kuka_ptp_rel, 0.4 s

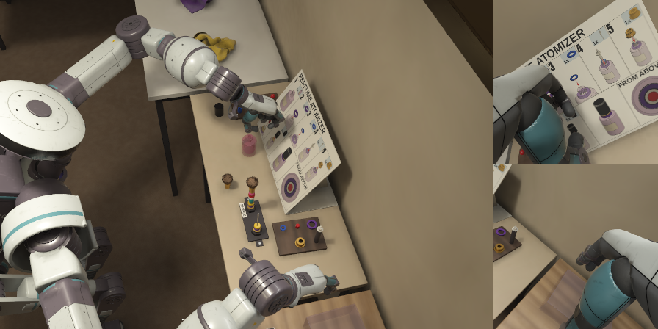R joints 126 91 -60 105 89 -83 14, 619 -598 296, 0 0 -100, 100 0 0, 119, tips 21 -14 152, 30 130 154, 6 130 155. L joints 133 32 -82 104 63 -81 64, 804 -9 198, 5 -2 -100, -99 16 -5, 16, tips 24 -33 133, 26 -83 135, 9 -54 93. Torso joints 276. Camera 306 -910 1409, 26 53 -81, 91 -41 3

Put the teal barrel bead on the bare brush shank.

R: PTP_REL {A1 0.13, A2 -0.07, A3 0.13, A4 -0.01, A5 0.00, A6 -0.20, A7 0.03}
L: PTP_REL {A1 -2.72, A2 9.72, A3 -0.95, A4 0.19, A5 -0.09, A6 6.06, A7 -7.62}
L: GRIP(16.5)
SET_torso({t1 -1.2})
